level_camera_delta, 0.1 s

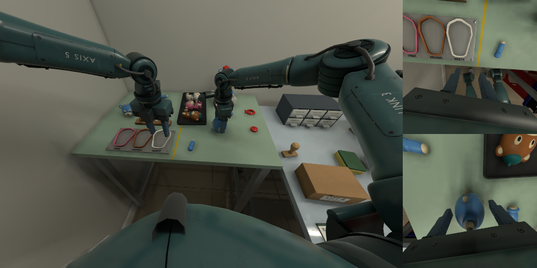R 85 409 474, 0 100 0, -16 0 99, 84. L -145 325 336, 0 100 0, 97 0 -23, 42. Base. Camera 451, 0 71 71, 100 0 0

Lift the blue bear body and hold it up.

R500505500500500500500 L500500500
